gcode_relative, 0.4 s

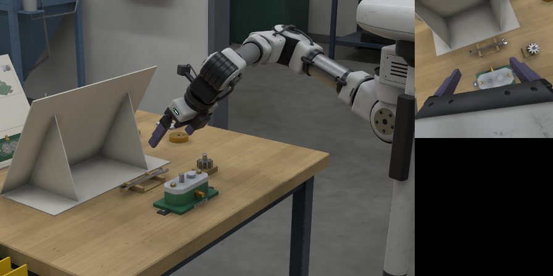R 597 374 164, 62 8 -78, 13 -99 0, 110. Base. Camera -591 1314 683, 71 -62 -33, -66 -75 0

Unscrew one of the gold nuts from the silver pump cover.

G91 G1 X-1.3 Y-12.3 Z-9.0 A-0.4 B5.3 C-8.0 S70.0
